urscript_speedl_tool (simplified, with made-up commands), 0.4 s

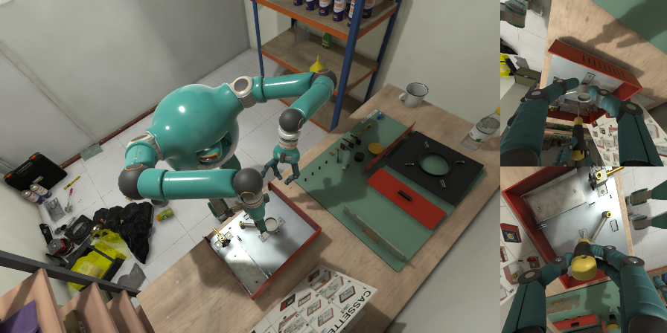R -79 769 303, -1 100 0, -38 0 93, 22, tips 0 -21 145, 12 16 146, -12 20 146. L 11 805 462, -15 93 -33, 89 -2 -45, 42, tips 0 15 146, 12 -15 147, -12 -74 146. Base. Camera 972, -11 83 54, 99 13 0

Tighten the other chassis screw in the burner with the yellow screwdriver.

right: speedl(in_tool([-0.001, -0.002, 0.020, 0.01, -0.02, 0.13]), a=5)
right: rq_move(241)
right: set_thumb([0.000, 0.000, 0.000])
right: set_index([0.000, 0.000, 0.000])
right: set_middle([0.000, 0.000, 0.000])
left: speedl(in_tool([0.000, 0.000, 0.000, 0.00, 0.00, 0.00]), a=5)
left: rq_move(169)
left: set_thumb([0.000, 0.000, 0.000])
left: set_index([0.000, 0.000, 0.000])
left: set_middle([0.000, 0.000, 0.000])
set_base([0.000, 0.000, 0.000])
